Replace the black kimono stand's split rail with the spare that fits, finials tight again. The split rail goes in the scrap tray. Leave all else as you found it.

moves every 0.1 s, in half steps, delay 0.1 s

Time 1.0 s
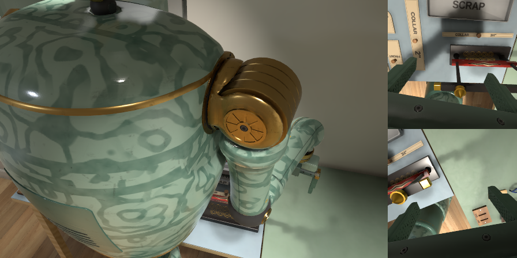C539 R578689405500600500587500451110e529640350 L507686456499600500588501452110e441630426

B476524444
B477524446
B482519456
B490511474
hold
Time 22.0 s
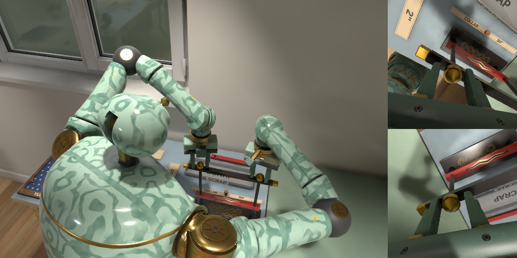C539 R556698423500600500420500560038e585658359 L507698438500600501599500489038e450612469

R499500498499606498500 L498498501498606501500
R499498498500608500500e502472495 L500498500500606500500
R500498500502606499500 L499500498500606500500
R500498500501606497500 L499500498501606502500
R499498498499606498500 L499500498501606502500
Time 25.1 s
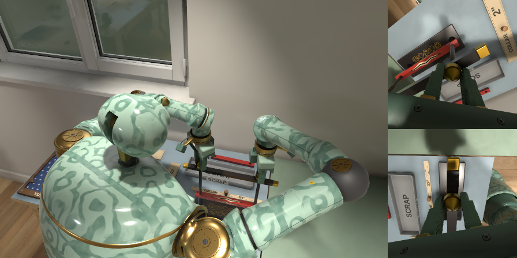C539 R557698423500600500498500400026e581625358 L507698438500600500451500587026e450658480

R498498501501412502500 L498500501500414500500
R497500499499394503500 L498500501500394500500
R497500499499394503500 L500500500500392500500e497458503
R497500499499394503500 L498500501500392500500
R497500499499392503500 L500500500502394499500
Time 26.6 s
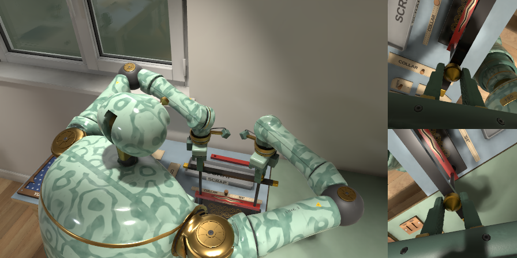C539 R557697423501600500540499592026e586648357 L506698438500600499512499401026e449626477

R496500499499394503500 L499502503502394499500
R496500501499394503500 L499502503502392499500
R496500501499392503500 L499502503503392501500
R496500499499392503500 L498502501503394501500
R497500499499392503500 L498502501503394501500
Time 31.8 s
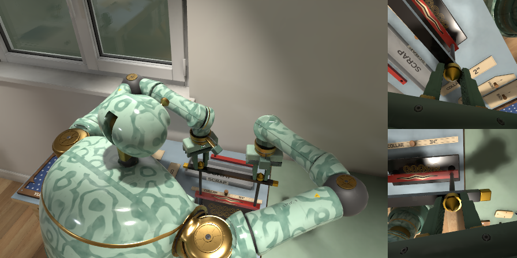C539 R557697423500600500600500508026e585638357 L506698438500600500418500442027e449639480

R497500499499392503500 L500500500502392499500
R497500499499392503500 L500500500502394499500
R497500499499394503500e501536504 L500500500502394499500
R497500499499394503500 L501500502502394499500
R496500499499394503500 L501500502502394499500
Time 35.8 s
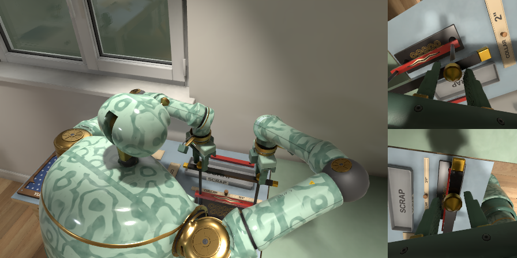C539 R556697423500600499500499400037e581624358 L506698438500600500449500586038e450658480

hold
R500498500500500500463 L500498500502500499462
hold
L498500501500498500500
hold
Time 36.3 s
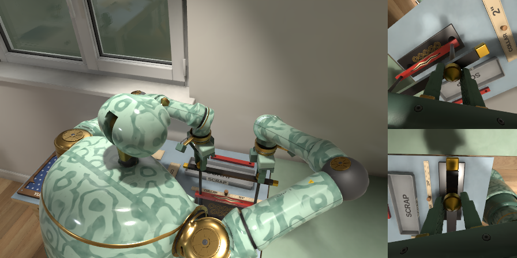C539 R557697423500600499498499400027e581624358 L507698438500600500451500587027e451658480

hold
hold
R497500499500456500500 L499500498500456500500
R497500499501412502500 L499500498500414500500e497468503
R497500499501394502500 L500500500500396500500
R497500499499392503500 L498500501500394500500
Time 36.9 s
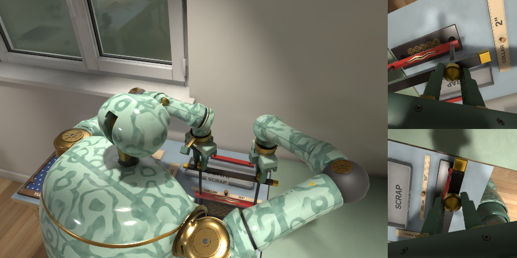C539 R557697423500600500537500407027e583628357 L507698438500600500421500561027e450653480

R497500499499392503500 L498500501500392500500
R497500499499392503500 L500500500502394499500e496460501
R497500499501392502500 L500500500502394499500
R497500499501392502500 L500500500502394499500
R497500499499392503500 L500500500502392499500
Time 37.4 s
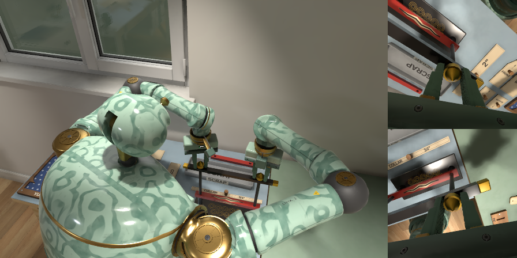C539 R557697423500600500599500489027e585637357 L506698438500600500409500459027e449641480

R497500499499392503500 L500500500502394499500e500462494
R497500499499392503500 L500500500502394499500
R497500499499392503500 L500500500502394499500
R497500499499394503500 L500500500502394499500
R497500499499394503500 L501500502502394499500
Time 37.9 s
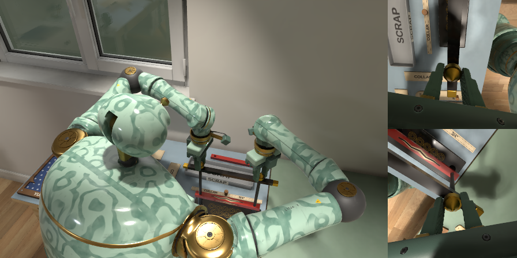C539 R557697423500600500572500569027e586644357 L506698438499600500473500404027e449630478

R497500499499392503500 L501500502502392499500
R497500499499392503500 L501500502502394499500
R497500499499392503500e498538507 L500500500504394499500
R497500499499392503500 L498500501504394499500
R498500501499392503500 L499500503502394499500
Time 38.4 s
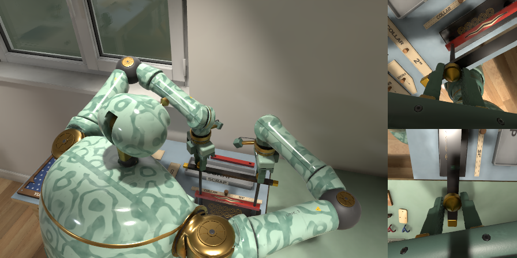C539 R557697423500600500483500599027e586653358 L507698438500600500565500424027e449618473

R498500501499392503500 L499502503502394499500e508462474
R498500501499392503500 L498502501502392499500
R498502501501400502511 L498502501502400499511
R498502501501438502500 L498502501500438500500
R498500501500476500500 L498500501500476500500
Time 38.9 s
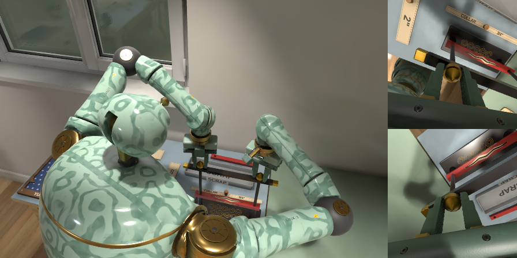C539 R557697423499600500410500543038e585660359 L507698438500600500600500509038e450608466

hold
R497498499500508500500 L499498498502508499500
R499500498500542500500e501494497 L499500498500542500500
R499500498500578500500 L500500500501578502500
R500500500499596498500 L500500500501598502500
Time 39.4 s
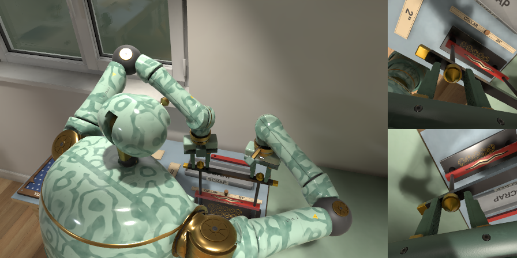C539 R556697423500600500419500558038e585659359 L507698438500600500600500491038e450611469

R500498500499600498500 L499498498498602501500
R499498498501600497500 L499498498498600501500
R499498498502600499500 L500500500500600500500
R500498500500600500500e501476497 L499500498500600500500
R500498500500600500500 L499500498500600500500
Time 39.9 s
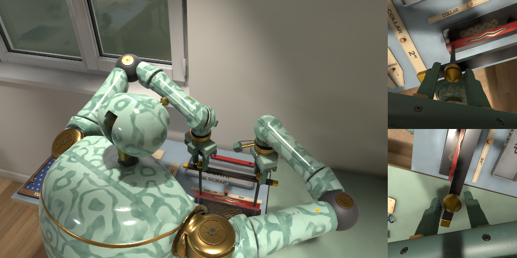C539 R557697423500600500506500600038e586650357 L507698438500600500545500411038e449622475

R499500498499600498500 L498500501501600502500
R499498498499600498500 L500500500501600502500
R499498498500600500500 L499498498500600500500
R500498500500594500500 L499498498500592500500
R500498500500560500500 L500500500500558500500
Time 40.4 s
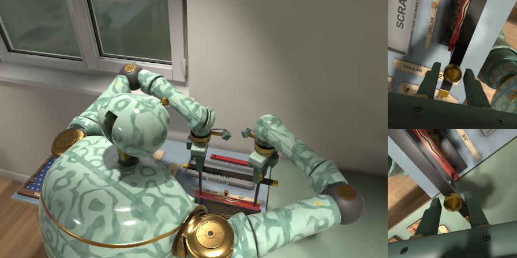C539 R556697423500600500577501563038e586642357 L506698438500600500465500406038e449632479

R498498501500522500500 L500500500500522500500
hold
R499500498500500500462 L499500498500500500462
hold
hold
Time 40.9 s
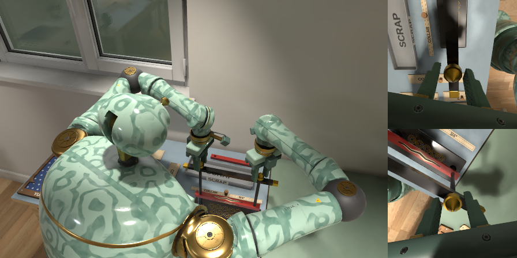C539 R556697423499600500588501548027e586642357 L507698438500600500449500414027e449634479

hold
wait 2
R497500499500460500500 L498500501500458500500e499492498
R497500499500420500500 L498500501500416500500
R497500499501404502500 L497500499500400500500
R498500501501404502500 L498500501500398500500
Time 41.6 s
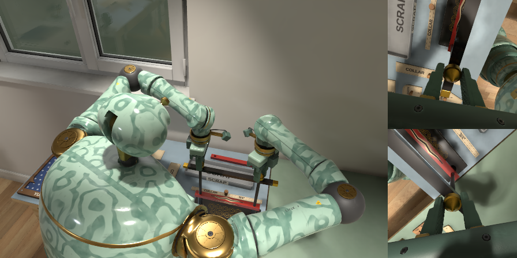C539 R556697423500600500558500582027e586645357 L507698438500600500494500400027e449629478

R498500501501404502500 L498500501500398500500
R498500501500404500500e499534504 L498500501502400499500
R498500501498404501500 L497500499502400499500
R498500501499404503500 L497500499502398499500
R497500499501404502500 L497500499502398499500
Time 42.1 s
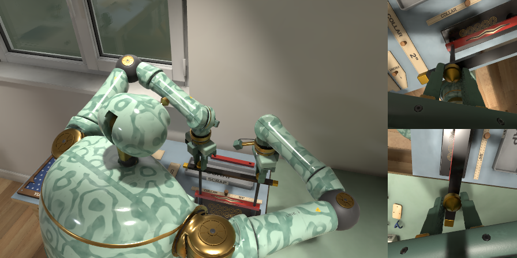C539 R557697423499600500466500594027e586653358 L507698438500600500582500443027e449617473

R497500499501404502500 L497500499502400499500
R498500501501402502500 L498500501500400500500
R498500501501406502500 L498500501500404500500
R498498501501426502500e496528506 L498498501502424499500
R497496499501450502500 L498496501502448499500
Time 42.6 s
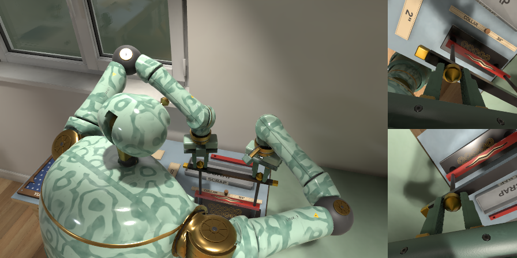C539 R557697423500600500410500543027e585660359 L507697438500600500598500520027e450607465

R497496499500476500500 L498496501502474499500
R498496501500492500500
L499498498500500500500
hold
hold
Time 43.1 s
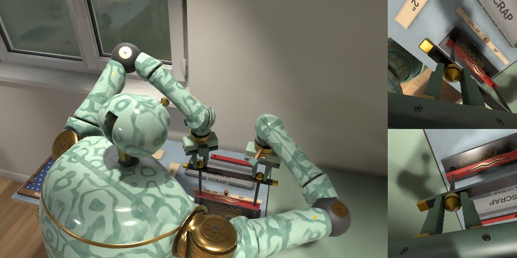C539 R557696423500600500407500536026e585661359 L507697438500600500596500527027e450605464

L498498501500500500500
hold
hold
hold
L497498499
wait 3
R501474497500502500500 L498474501
R506452494500508500500 L494452506500504500500
R525456481500532500500 L481454530500520500500
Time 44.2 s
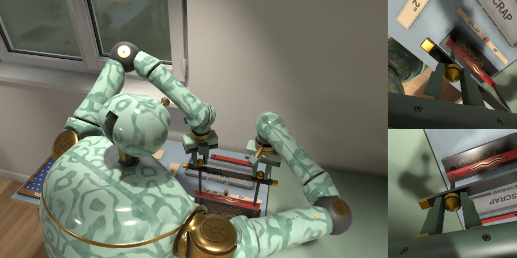C539 R558690422500600500409500541026e585657359 L506691439500600500597500524027e448603464

R545476465500556500500 L469472556500538500500
R557492458500570500500 L460490578501552502500
R561502455497574499500 L453500589501560502500
R562506453497576499500 L449510590501562502500
R562512453499576498500 L449520590501562502500
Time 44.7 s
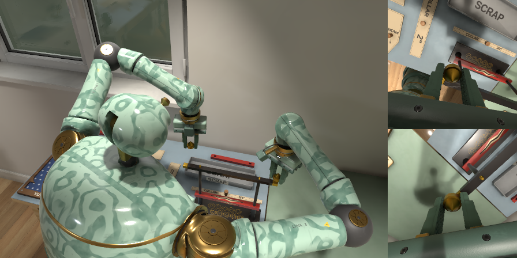C539 R571690412499600499447500585026e589651344 L495690458500600500598500480027e430611476

R562530455499576498500 L455538584501556502500
R557550457499572498500 L462558573500550500500
R545574465499556498500 L472580552500536500500
R530592477500536500500 L480594535500522500500
R514604486500518500500 L491602516502512499500
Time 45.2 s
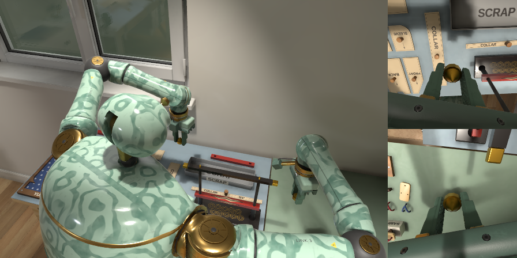C539 R585705403499600499500501600026e589656331 L486707475500600500583500444027e419629485

R502606495 L498606505502504499500
R497608499 L499606498
R497606499 L499604498
R497606499 L501604497
R497606499 L501606497
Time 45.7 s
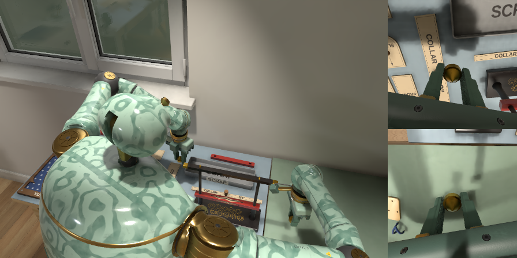C539 R585734402499600499503501600026e587669331 L486735476499600500582501442027e424646488

R497606499 L501602497
R497600499 L501596497
R496576501 L501574497
R498552501 L501552497
R498532501 L500532500
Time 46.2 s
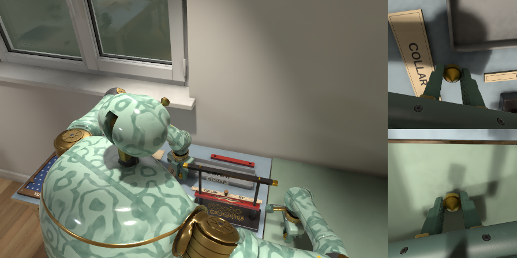C539 R585757402499600499503501600026e583680333 L486757476499600501582501443027e429660486

R497524499 L500522500
L500510500
R498506501
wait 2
R500500500
hold
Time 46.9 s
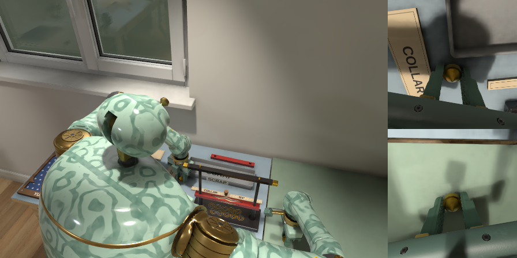C539 R585759402499600500503500600026e583681334 L486760476500600501582501443027e429662486

hold
hold
R500498500
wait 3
R500500500500500500510 L499502498500500500510
L499502498500500500509
hold
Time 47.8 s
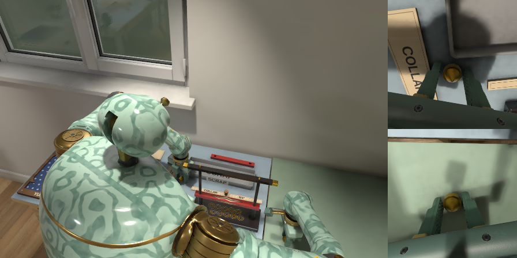C539 R586759402499600500503500600036e583681334 L486761476499600501582501443036e429663486

R497498499 L500498500
R497492499 L500492500
R500468500 L500474500
R500440500 L500452500
R500412500 L497432499
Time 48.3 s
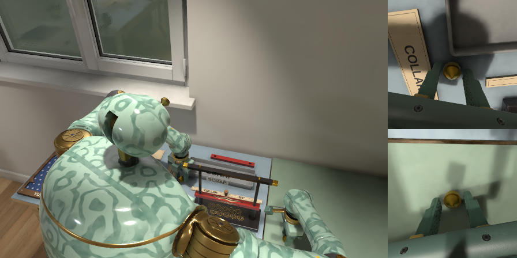C539 R585753402499600500503500600036e584678333 L486755476500600501582501443036e428659487

R498396501 L497418499
R500388500 L500412500
R500388500 L500410500
R500386500 L500410500
R498386501 L497412499
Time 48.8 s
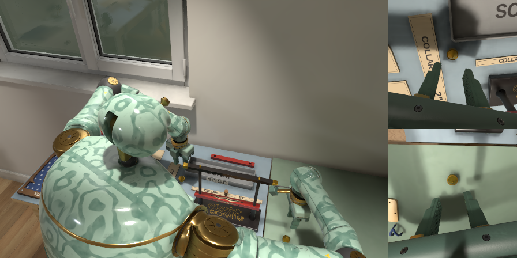C539 R585721402500600500502500600036e587666330 L486730476500600501582500443036e423645488

R495386504 L499412498498504501500
R486390509500502500500 L500410500498510501500
R468396518500504500500 L500410500501520502500
R450408526498506501500 L499412498501532502503
R430428537498510501500 L499418496501546502500
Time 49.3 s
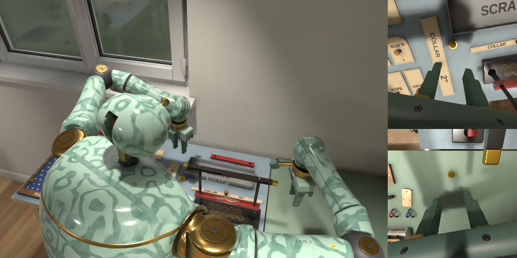C539 R579697405500600500505500600036e589653335 L486709475500600501573501432039e418633486

R414450545500512500500 L499426496498556501500
R405474549500512500500 L501438497498560501500
R401490550500512500503 L501448497500562500503
R402500552500512500500 L501460497501562502500
R402502552500514500500 L501466496499562503500
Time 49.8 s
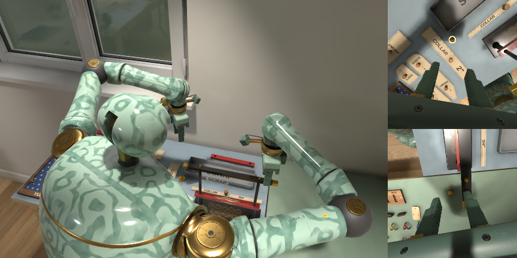C539 R554690418500600499516501599039e587645355 L486693475500600501527501404042e416628485

R400502552501514502500 L501472496498562501500
R403502549501512502500 L501474496500560500503
R419504539503510501500 L499478498500554500500
R439502530503508501500 L501482497500544500500
R467500516 L501488497500524500500
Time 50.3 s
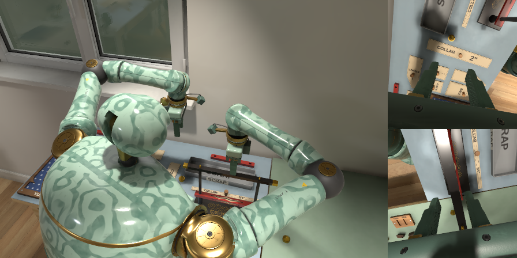C539 R532691429500600499526501596039e578641374 L486687474500600500476500403045e416629485

hold
R500500500
R500500500500500500500
hold
R499504498
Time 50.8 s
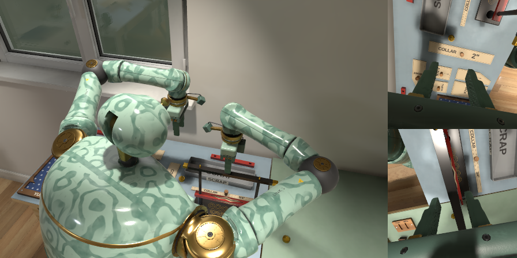C539 R531691430500600499527501596039e577641375 L486686474500600500473500404045e416629485

R501522497
R501542497502498499496
R500552500
R500546500
R499526498
